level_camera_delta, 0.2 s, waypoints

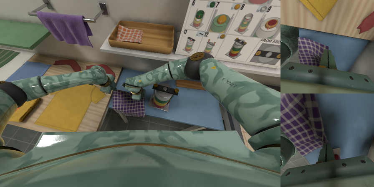R 6 597 309, 21 96 18, 20 -22 95, 2. L -181 558 342, 15 97 21, 21 -24 95, 2. Base. Camera 663, 0 88 48, 100 0 0

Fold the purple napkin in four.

R505494524500500500498 L504494525501500500498 B500500501
